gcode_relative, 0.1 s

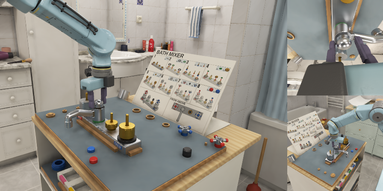R 584 105 917, 0 0 -100, -97 -22 0, 45. Base. Camera 188 -541 1179, 64 70 -30, 75 -66 4

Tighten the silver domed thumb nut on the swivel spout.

G91 G1 X-2.6 Y3.1 Z0.2 A0.0 B0.0 C12.0 S45.2
